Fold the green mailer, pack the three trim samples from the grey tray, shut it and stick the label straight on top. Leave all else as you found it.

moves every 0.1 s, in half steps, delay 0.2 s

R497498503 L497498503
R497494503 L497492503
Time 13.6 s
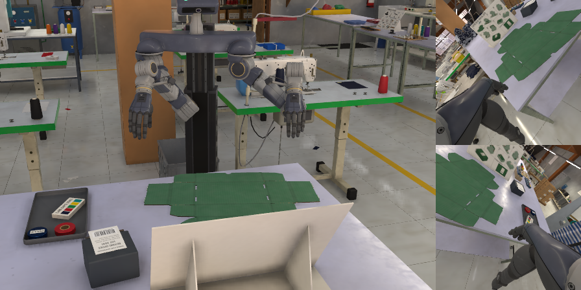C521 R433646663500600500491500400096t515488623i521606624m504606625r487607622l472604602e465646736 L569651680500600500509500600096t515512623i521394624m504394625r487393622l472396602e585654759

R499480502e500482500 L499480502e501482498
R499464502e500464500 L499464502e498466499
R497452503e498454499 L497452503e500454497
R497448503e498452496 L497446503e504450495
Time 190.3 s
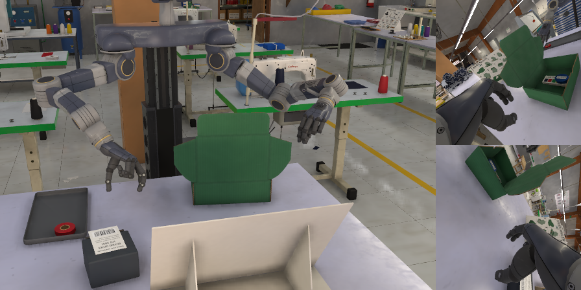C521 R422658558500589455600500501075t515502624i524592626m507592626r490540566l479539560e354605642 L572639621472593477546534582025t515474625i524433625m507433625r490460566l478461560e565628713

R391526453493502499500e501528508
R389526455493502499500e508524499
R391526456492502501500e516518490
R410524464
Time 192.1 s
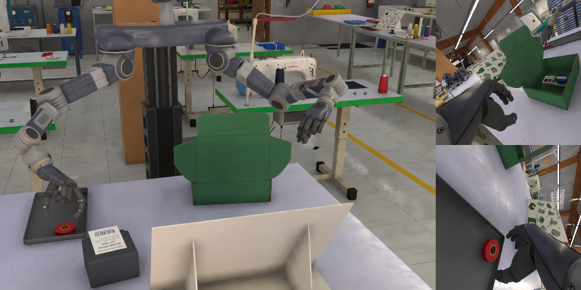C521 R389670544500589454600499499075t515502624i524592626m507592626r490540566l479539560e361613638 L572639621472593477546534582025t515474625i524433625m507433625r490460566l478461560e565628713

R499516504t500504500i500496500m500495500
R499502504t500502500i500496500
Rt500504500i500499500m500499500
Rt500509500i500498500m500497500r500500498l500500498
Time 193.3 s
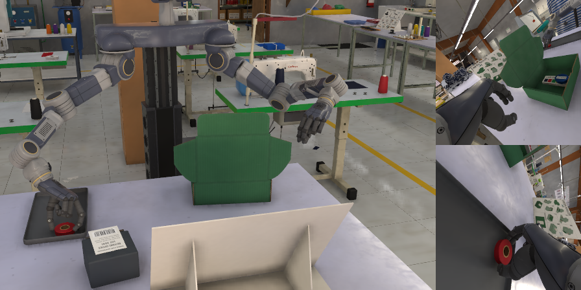C521 R389677544500591458600500499055t515513624i524583625m506582625r490540566l479539559e364615637 L572639621472593477546534582025t515474625i524433625m507433625r490460566l478461560e565628713

Ri499493500l501501497
R500492503t500514498i499491499m500492499r500500497
R502464504l500500498
R503434505r500500497l500500498e476468506
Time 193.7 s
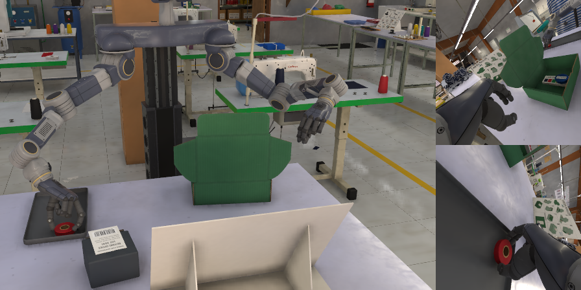C521 R389676544500591458600500499051t515515624i524582625m506580625r490540561l479540555e364615637 L572639621472593477546534582025t515474625i524433625m507433625r490460566l478461560e565628713

R521426512r500500497l500500498e471464510
R546436523
R577454535500498500500t501515498r500501498l500501498
R602470546e481490513
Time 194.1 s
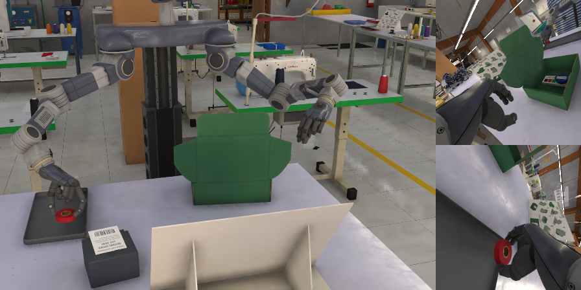C521 R394663546500591458600500499051t515515624i524581625m506580625r490540559l479540553e357609640 L572639621472593477546534582025t515474625i524433625m507433625r490460566l478461560e565628713

R614476551500498500500e489488507
R616476552500496500500r500501499l500501499e499480494
R614474553e506478489
R612476556e512478486
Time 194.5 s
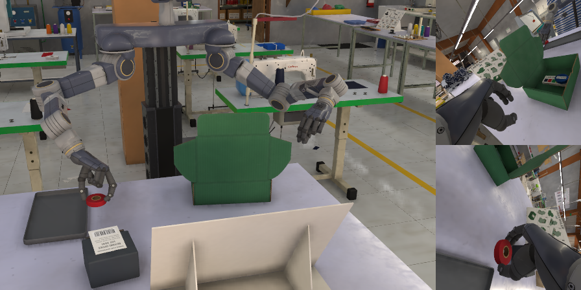C521 R420657557500591458600501501051t515515624i524581625m506580625r490541557l478542551e354605642 L573639621471593477546534582025t515474625i524433625m507433625r490460566l478461560e565628713

R595476564500498497500r499501499e507472488
R576474574500496497500e498468496
R548472589501496498500e484466510
R527470603500496500500e474466522
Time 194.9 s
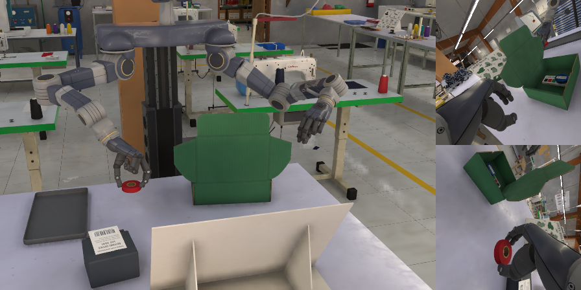C521 R438652570501591458600500503051t515515624i524581625m506580625r490542556l478542551e355599640 L573639621471593478546534582025t515474625i524433625m507433625r490460566l478461560e565628713

R516474607500496500500e469464528
R521478600501496498500e481466520
R544486578501496498500e508470494
R570496553
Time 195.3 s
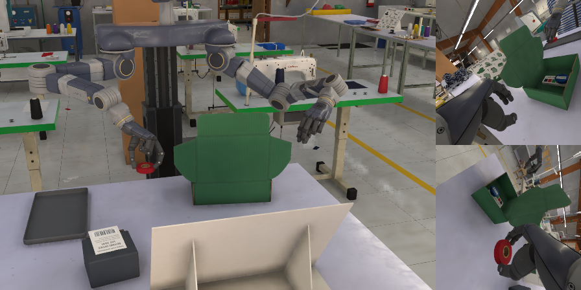C521 R444646592503590457600500505051t515515624i524581625m506580625r490542556l478542551e349590646 L572639621472593477546534582025t515474625i524433625m507433625r490460566l478461560e566628713

R597504531502498501500
R615510518502498501500e589492428
R624512510500498500500e603498429
R626510508500498497500e616506438
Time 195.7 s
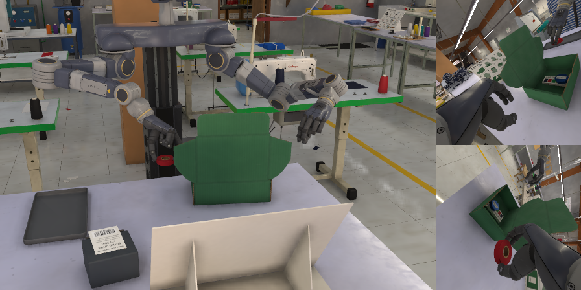C521 R464647599503591458600500507051t515515624i524581625m506580625r490542556l478542551e362586634 L573639620471593478546534582025t515474625i524433625m507433625r490460566l478461560e565628713

R626510508500498497500e617512449
R624512510e621518460
R624512507500498500500e625520471
R615510505e616518485
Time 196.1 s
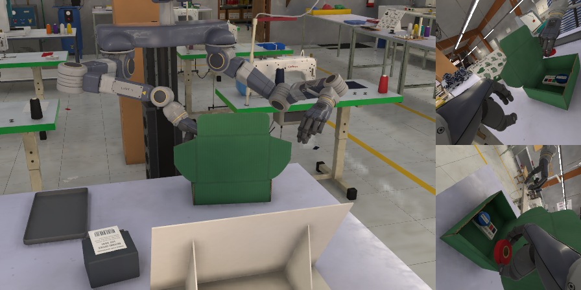C521 R492650601504591458600500509051t515515624i524581625m506580625r490542556l478542551e388588623 L573639621471593477546534582025t515474625i524433625m507433625r490460566l478461560e565628713

R570508506e575512495
R522502502
R496494499
hold
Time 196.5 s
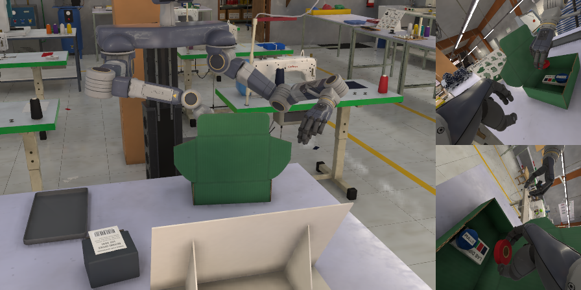C521 R509652602503591458600501509051t515515624i524581625m506580625r490542556l478542551e404590621 L573639621471593477546534582025t515474625i524433625m507433625r490460566l478461560e566628713

R494504501498500499500
R500536497
R502572494
R504586493e516552503
